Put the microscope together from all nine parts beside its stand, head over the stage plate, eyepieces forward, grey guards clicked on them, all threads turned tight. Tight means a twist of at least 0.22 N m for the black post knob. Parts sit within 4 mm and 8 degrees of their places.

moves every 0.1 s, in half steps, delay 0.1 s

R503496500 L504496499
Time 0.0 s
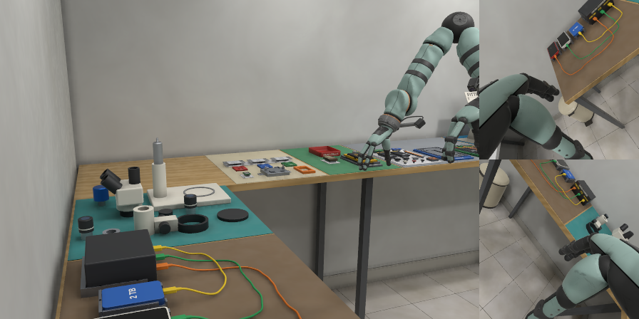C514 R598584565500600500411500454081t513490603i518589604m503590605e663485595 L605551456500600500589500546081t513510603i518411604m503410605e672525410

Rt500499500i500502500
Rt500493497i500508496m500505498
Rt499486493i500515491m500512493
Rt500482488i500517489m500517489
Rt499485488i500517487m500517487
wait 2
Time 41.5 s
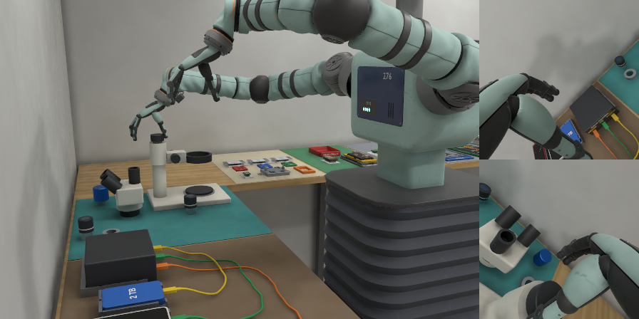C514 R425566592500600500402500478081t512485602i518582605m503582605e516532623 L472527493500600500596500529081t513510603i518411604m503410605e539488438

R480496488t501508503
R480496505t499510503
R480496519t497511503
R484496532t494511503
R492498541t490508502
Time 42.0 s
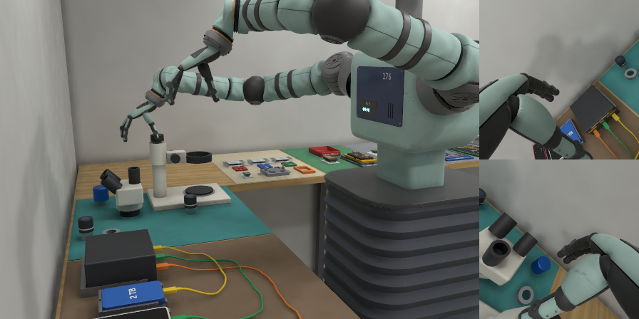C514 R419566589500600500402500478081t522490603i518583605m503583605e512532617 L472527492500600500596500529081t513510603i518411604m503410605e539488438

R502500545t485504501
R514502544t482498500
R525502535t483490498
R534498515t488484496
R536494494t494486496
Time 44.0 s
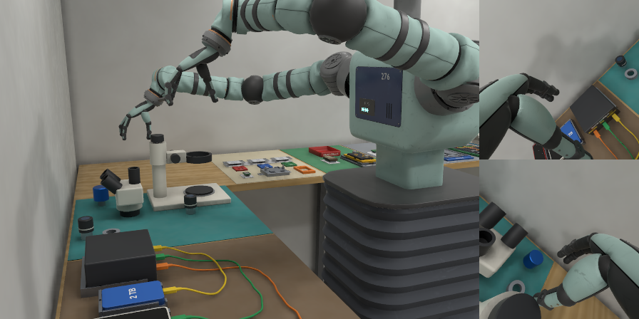C514 R418566597500600500402500478064t512507606i518583605m503583605e512531618 L471527492501600500596499529081t513510603i518411604m503410605e539488438

R534494492t499486496
R527496477t502494498
R519498468t505504502
R509498478t505507503
Rt506509503
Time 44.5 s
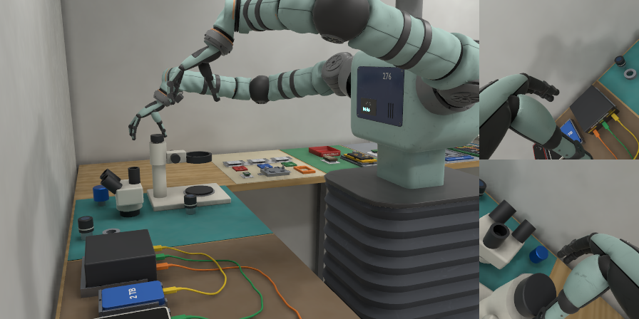C514 R425566596499600500402499478081t507487601i518583605m503583605e517532624 L472527493500600500596500529081t513510603i518411604m503410605e539488438

Rt507512504
Rt508513504
R500498492t508514503
R498498477t507515503
R494498464499502499500t506516503
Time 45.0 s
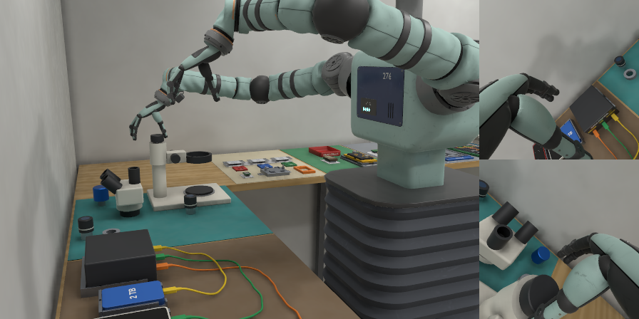C514 R426566595500600500403500478081t511488602i518583605m503583605e517532624 L472527493500600500596500529081t513510603i518411604m503410605e539488438

R485498467t503517503
R478498477t500514502
R476498492t498509501
R480496508t496498500
R485494519t496492499
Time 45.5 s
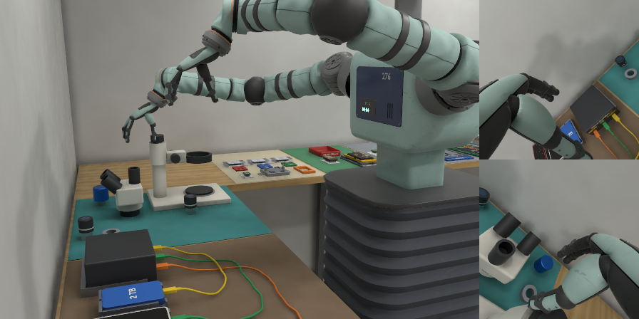C514 R421566588501600499402501478066t517505606i518583605m503583605e513532618 L471527492501600500596499529081t513510603i518411604m503410605e539488438

R489494527t496490499
R496496534t494490498
R505496540t491488498
R517498539t490484497
R528498529t491481496
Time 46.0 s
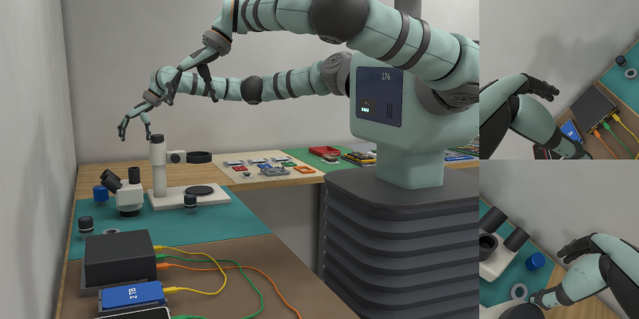C514 R417566595500600499402500479064t517507606i518583605m503583605e511531616 L471527492501600500596499529081t513510603i518411604m503410605e539488438

R535496511t497481495
R536494491t500487496
R526494475t502494498
R516498465t504504502
R508498462t504508503
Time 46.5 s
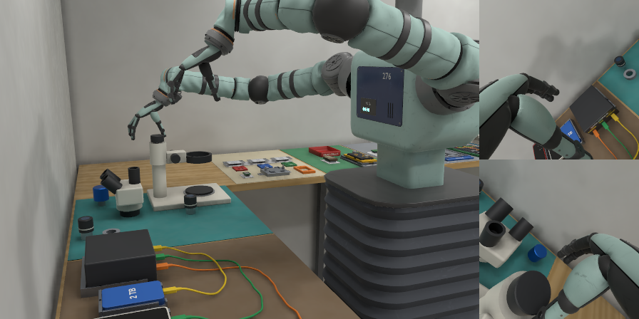C514 R424566597500600500402500479081t508486601i518583605m503583605e516532623 L473527493500600500596500529081t513510603i518411604m503410605e539488438

R501498463t506511504
R492498469t507515505
R484498477t505517504
R475498491t502516503
R474498505t500513502
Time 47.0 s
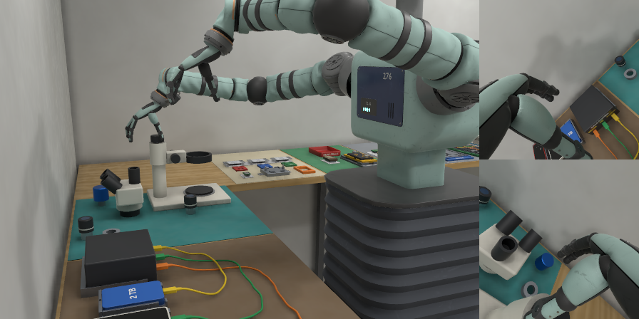C514 R423566589501600500402500479079t516491604i518583605m503583605e514533619 L472527493500600500596500529081t513510603i518411604m503410605e539488438

R480498519t497507501
R487496529t496501500
R496494537t494497500
R506496538t493493499
R518496533t492488498
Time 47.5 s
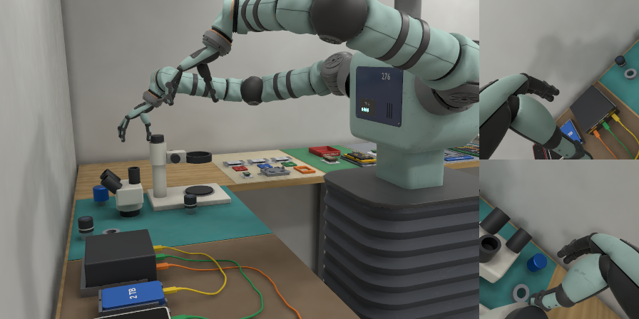C514 R417566594501600499402500479063t518507606i518583605m503583605e511532616 L472527492500600500596500529081t513510603i518411604m503410605e539488438

R525496523t494485497
R530496508t497483497
R533494491t500486497
R529494475t503490498
R522496465t505493499
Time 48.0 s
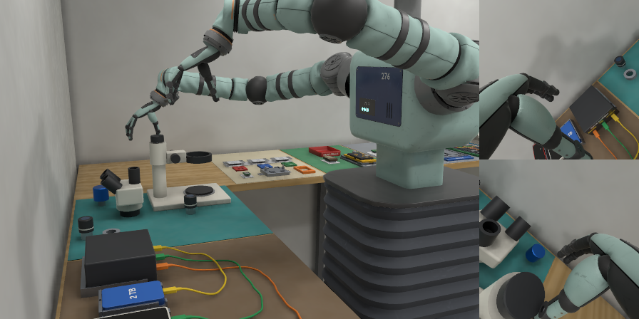C514 R422566599500600500402500478076t506494604i518583605m503583605e516532622 L472527493500600500596500529081t513510603i518411604m503410605e539488438

R512496461t508498500
R501496460t509503502
R490496466t509507503
R481496474t506509503
R478498491t503511503
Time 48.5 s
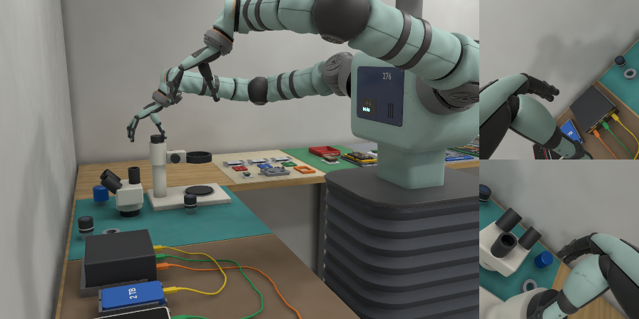C514 R424566590500600500402500478081t513485602i518583605m503583605e515533621 L472527493500600500596500529081t513510603i518411604m503410605e539488438

R477498505t501510503
R483496519t498508502
R488496531t495506502
R495496538t492503501
R503498541
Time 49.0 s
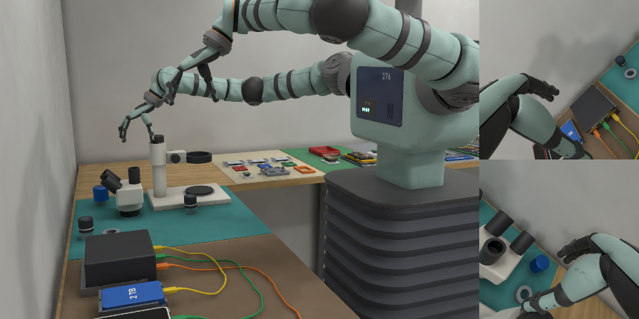C514 R418566591501600499402501479071t523500606i518583605m503583605e511532616 L472527492500600500596500529081t513510603i518411604m503410605e539488438

R516500537t488493498
R525500529t487488497
R532496511t491484496
R536492491t495485496
R529494475t500490497
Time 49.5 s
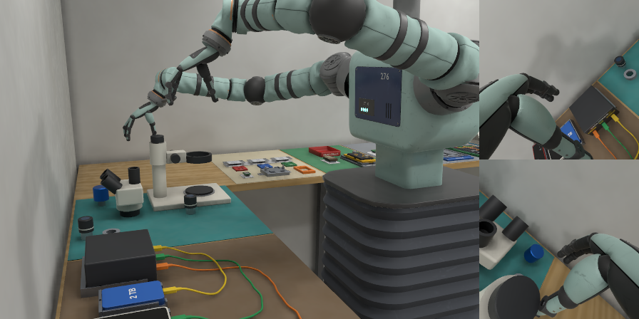C514 R421567600500600499402500479071t508500605i518583605m503583605e515532621 L472527493500600500596500529081t513510603i518411604m503410605e539488438

R519498468t503493499
R510498476t507497500
Rt509501502
Rt510505503
Rt510508503
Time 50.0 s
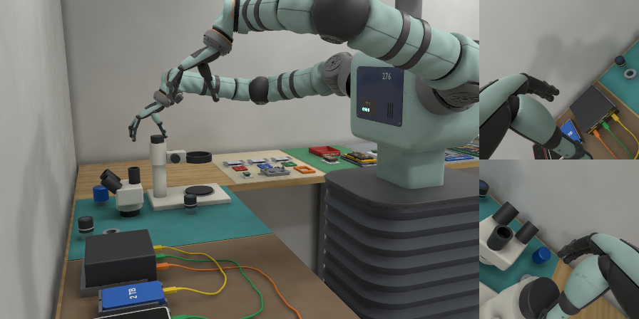C514 R425567595500600500402500478081t506486601i518583605m503583605e517533623 L472527493500600500596500529081t513510603i518411604m503410605e539488438

Rt509511504
Rt508513504
Rt506514503
Rt504515503
Rt503516503
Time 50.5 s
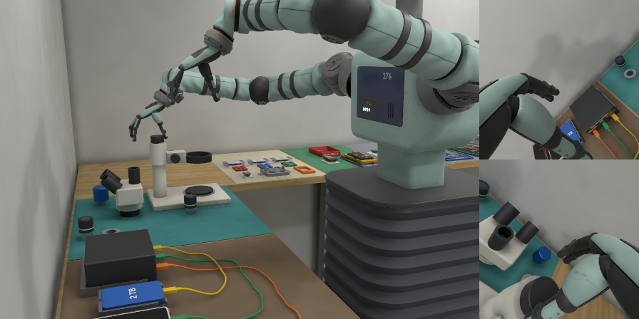C514 R426566595501600500402500478081t515487602i518583605m503583605e517533623 L472527493500600500596500529081t513510603i518411604m503410605e539488438

Rt500516503
R496498490t498516503
R494498476501502501500t496516503
R488498470t496517503
R482498473t494517503
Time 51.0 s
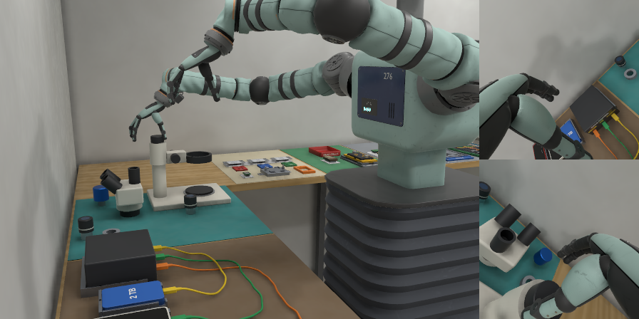C514 R426566592500600500402500479079t518491604i518583605m503583605e516533622 L472527493500600500596500529081t513510603i518411604m503410605e539488439

R478498485t493514502
R477496499t493507500
R481496512t495501500
R485494522t499492499
R492494530t500488498
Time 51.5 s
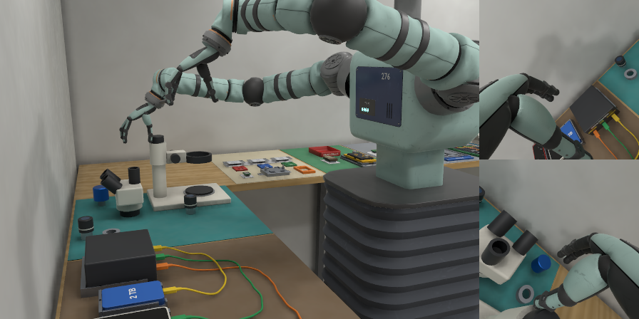C514 R419567590500600500402500479062t512508606i518583605m503583605e512533616 L472527493500600500596500529081t513510603i518411604m503410605e539488438

R501494535t499486498
R510496537t497484497
R522496532t497482496
R531494515t499482496
R534492498t502484496
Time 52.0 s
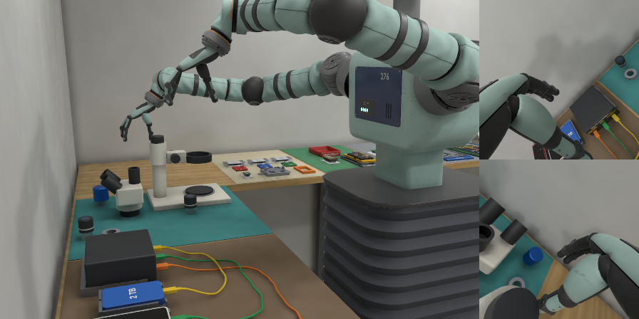C514 R418567599500600500402500479069t510501605i518583605m503583605e513532619 L471527493501600500596499529081t513510603i518411604m503410605e539488438

R532494484t503488497
R525496471t505493498
R514498462t505498500
R505498462t505503501
R495498466t505506502
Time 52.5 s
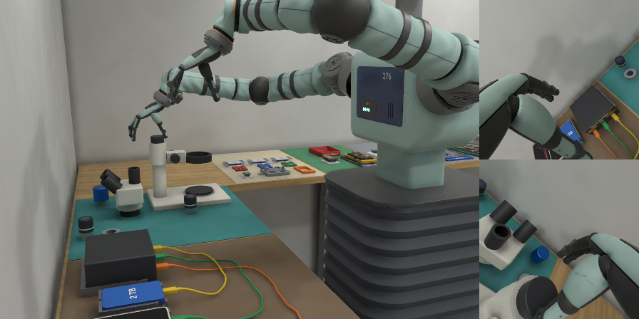C514 R425567594500600501402500479081t510483601i518583605m503583605e517533623 L472527493500600500596500529081t513510603i518411604m503410605e539488438

R488498473t503509503
R482496484t502510503
R477496497t499510503
R478496512t499509502
R482496525t496508502
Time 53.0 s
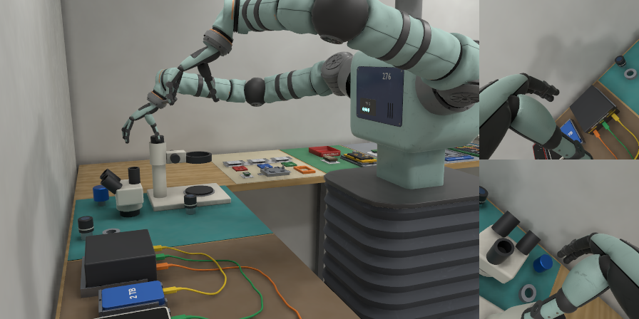C514 R421567589500600500402500479080t518491603i518583605m503583605e512533617 L472527492500600500596500529081t513510603i518411604m503410605e539488438

R491496537t492507501
R499498542t490503501
R510498543t488497500
R520500536t485492499
R529500522t486485497
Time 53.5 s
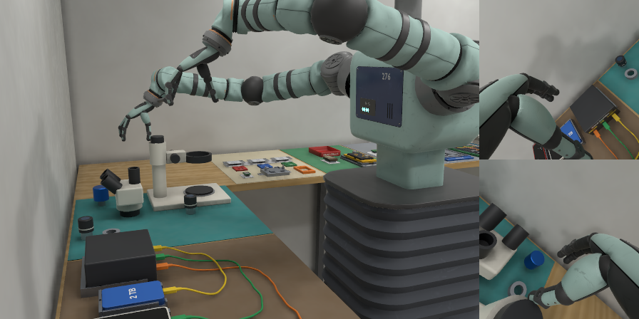C514 R417566596500600500402500480061t520510606i518583605m503583605e512532617 L472527492500600500596499529081t513510603i518411604m503410605e539488438

R535496505t491482496
R533494485t496486496
R526496470t500490497
R516498471t503494499
R506498483t507498500
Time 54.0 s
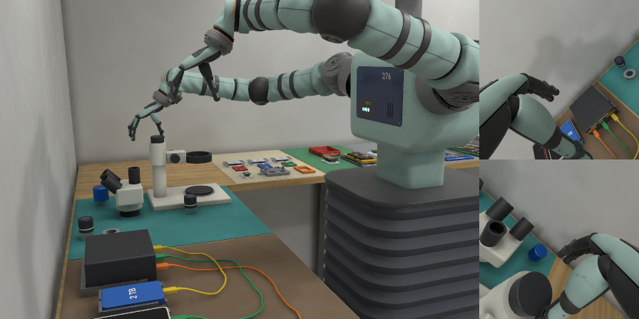C514 R424567597500600500402500479080t503491602i518583605m503583605e517533623 L473527493500600500596500529081t513510603i518411604m503410605e539488438

Rt509502502
Rt510506503
Rt511508504
Rt511510504
Rt512511504
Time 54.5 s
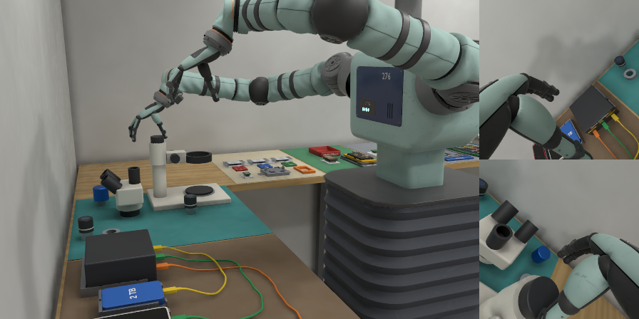C514 R425567595500600500402500479081t507487601i518583605m503583605e517533623 L472527493500600500596500529081t513510603i518411604m503410605e539488438

Rt512512504
Rt512514504
Rt511515504
R502498496t506505502i500496500m500496500
R514498498t503502501i500494500m500495500e511494514
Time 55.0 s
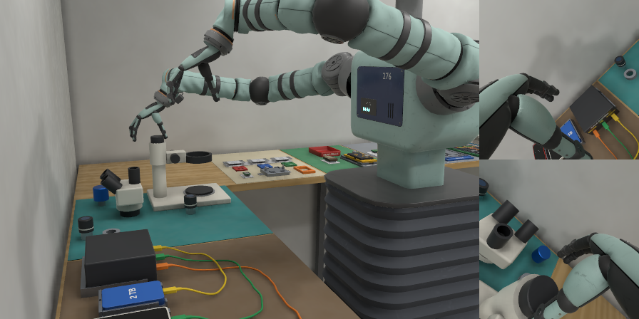C514 R425567595500600501402500478081t511488602i518583605m503583605e517533623 L472527493500600500596500529081t513510603i518411604m503410605e539488438

R527498499t502501500m500495500
R534496504i500495500m500495500
R534494506i500494500m500495500
R522494506t499498499i500494500m500495500
Ri500495500m500495500
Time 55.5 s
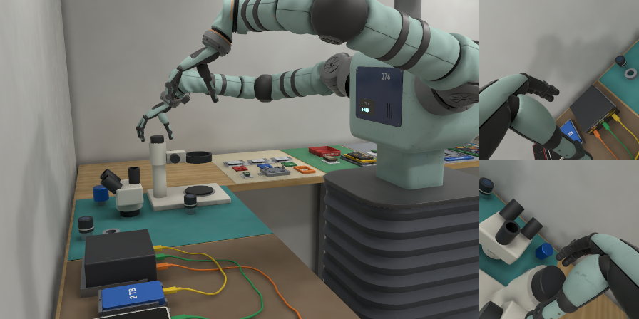C514 R431567596500600500402500479074t513490603i517575605m503576605e522531629 L472527492500600500596499529081t513510603i518411604m503410605e539488438

Ri500495500m500495500
Rt500498500i500495500m500495500
Ri500495500m500495500
Ri500495500m500495500
Ri500495500m500495500
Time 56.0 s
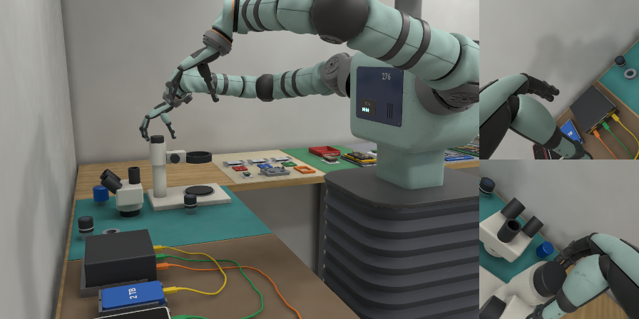C514 R432567596500600500402500479069t513487602i517567605m503569605e523531630 L472527493500600500596500529081t513510603i518411604m503410605e539488438

R504496499499500501500i500495500m500495500
Ri500495500m500495500
Ri500501500m500495500
Rt500506502i500498500m500499500
Rt500516504i500492498m500497499
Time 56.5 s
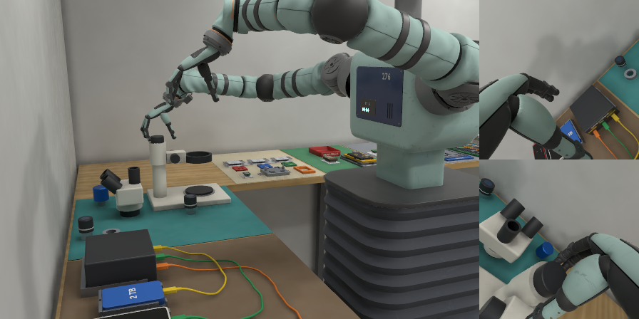C514 R432567596500600499402499479064t513487602i517563605m503563605e523531630 L472527493500600500596500529081t513510603i518411604m503410605e539488438

Rt500527505i500485497m500494498
Rt501532503i500481495m501491497
hold
R508494500500512500500t501519499i499481494m501490497
R508494500500526500500i499481494
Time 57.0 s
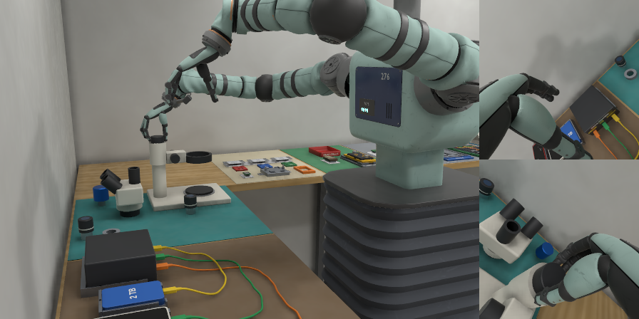C514 R431567596500600499402500479035t513512607i518559605m504560604e523531630 L471527493501600500596499529081t513510603i518411604m503410605e539488438

R508494500500544500500m500490498
R508494500500556500500
R508494500501552499500t506515499m500490497
R507494502501540499500t510515499
R508494503501524501500t513515499m500489496
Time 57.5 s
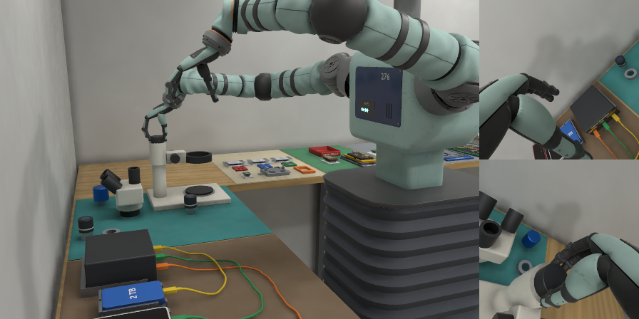C514 R431567596500600499402500517032t505514606i520557605m504560605e521530628 L472527492500600500596499529081t513510603i518411604m503410605e539488438

Rt516516499
Rt517516499
Rt518516499
Rt519516499
R508494503500516500500t520516499
R508494503500530500500
